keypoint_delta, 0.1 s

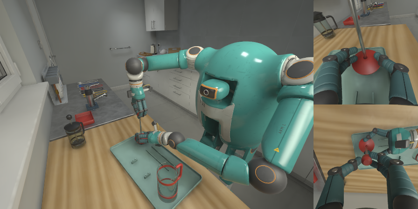R -101 362 621, 0 100 0, 60 0 -80, 15, tips 0 -16 145, 12 15 146, -12 16 146. L -95 490 615, -69 35 63, 71 21 67, 38, tips 0 28 146, 12 -27 147, -12 -27 147. Base. Camera 546, -2 45 89, 100 4 0

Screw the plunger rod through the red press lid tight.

R500499500515500491485500509t500516493i500489496m500486495 L500510499498504494505507500t500500500i500500500m500507499
